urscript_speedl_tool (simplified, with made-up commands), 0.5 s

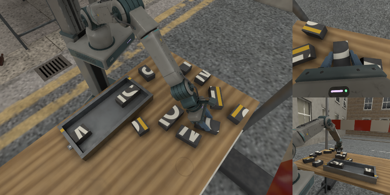R 261 652 298, 61 74 -26, -39 0 -92, 53. Base. Camera 698, -2 83 56, 100 2 0

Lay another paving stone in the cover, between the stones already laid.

speedl(in_tool([0.070, 0.028, -0.126, -0.06, 0.00, 0.06]), a=5)
rq_move(160)
set_base([0.000, 0.000, 0.000])
